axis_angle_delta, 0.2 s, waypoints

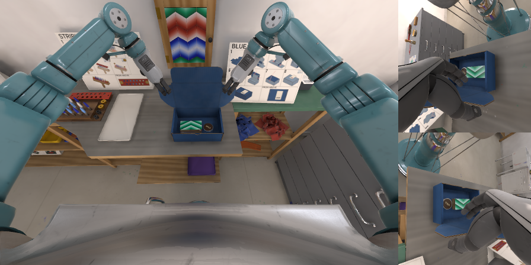R 566 -145 231, 40 1 -92, -63 72 -27, 60, tips 15 9 124, 22 84 126, 4 84 125. L 563 164 230, 40 0 -92, 63 72 28, 59, tips 15 -10 125, 21 -84 126, 4 -84 125. Base. Head 0 57. Camera 115 0 582, 54 0 -84, 0 -100 0

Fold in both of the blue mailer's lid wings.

right position: 1.0 1.9 -1.5; rotation: -0.75 -0.66 -0.01 0.4; gripper: 6.0; thumb: 0.0 0.0 0.0; index: 0.0 0.0 0.0; middle: 0.0 0.0 0.0
left position: 1.0 -1.8 -1.6; rotation: 0.61 -0.64 -0.46 0.6; gripper: 6.0; thumb: 0.0 0.0 0.0; index: 0.0 0.0 0.0; middle: 0.0 0.0 0.0
base: 0.0 0.0 0.0
head: 0.1 -0.1
